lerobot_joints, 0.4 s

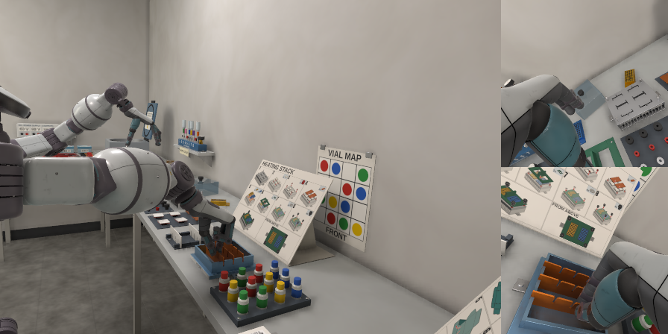R joints 4 105 28 118 63 -57 67, 708 -457 58, 7 3 -100, 95 -30 6, 0, tips 21 46 153, 25 63 155, 8 56 78. L joints 125 62 -53 110 75 -97 41, 716 339 287, 0 0 -100, -100 0 0, 119, tips 22 14 152, 30 -130 154, 6 -130 154. Torso joints 283. Base. Camera 268 -1270 458, 55 82 -16, 84 -55 5
{"right_j1.pos": 4.0, "right_j2.pos": 104.5, "right_j3.pos": 28.4, "right_j4.pos": 118.4, "right_j5.pos": 62.9, "right_j6.pos": -56.7, "right_j7.pos": 67.1, "right_grip.pos": 0, "right_thumb_x.pos": 21.4, "right_thumb_y.pos": 46.5, "right_thumb_z.pos": 153.5, "right_index_x.pos": 25.3, "right_index_y.pos": 63.1, "right_index_z.pos": 154.5, "right_middle_x.pos": 8.4, "right_middle_y.pos": 55.6, "right_middle_z.pos": 78.2, "left_j1.pos": 125.2, "left_j2.pos": 62.4, "left_j3.pos": -53.5, "left_j4.pos": 109.8, "left_j5.pos": 75.1, "left_j6.pos": -97.4, "left_j7.pos": 41.0, "left_grip.pos": 100, "left_thumb_x.pos": 21.5, "left_thumb_y.pos": 13.7, "left_thumb_z.pos": 151.9, "left_index_x.pos": 29.9, "left_index_y.pos": -129.6, "left_index_z.pos": 153.6, "left_middle_x.pos": 5.8, "left_middle_y.pos": -130.1, "left_middle_z.pos": 154.5, "t1.pos": 283.5, "forward.pos": 0.0, "left.pos": 0.0, "turn_left.pos": 0.0}

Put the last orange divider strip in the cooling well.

{"right_j1.pos": 3.8, "right_j2.pos": 104.5, "right_j3.pos": 28.4, "right_j4.pos": 118.4, "right_j5.pos": 62.7, "right_j6.pos": -56.5, "right_j7.pos": 67.2, "right_grip.pos": 0, "right_thumb_x.pos": 22.4, "right_thumb_y.pos": 50.5, "right_thumb_z.pos": 152.5, "right_index_x.pos": 25.3, "right_index_y.pos": 62.1, "right_index_z.pos": 154.5, "right_middle_x.pos": 8.4, "right_middle_y.pos": 55.6, "right_middle_z.pos": 78.1, "left_j1.pos": 125.2, "left_j2.pos": 62.4, "left_j3.pos": -53.5, "left_j4.pos": 109.8, "left_j5.pos": 75.1, "left_j6.pos": -97.4, "left_j7.pos": 41.0, "left_grip.pos": 100, "left_thumb_x.pos": 21.5, "left_thumb_y.pos": 13.7, "left_thumb_z.pos": 151.9, "left_index_x.pos": 29.9, "left_index_y.pos": -129.6, "left_index_z.pos": 153.6, "left_middle_x.pos": 5.8, "left_middle_y.pos": -130.1, "left_middle_z.pos": 154.5, "t1.pos": 283.5, "forward.pos": -0.1, "left.pos": -0.2, "turn_left.pos": 0.0}
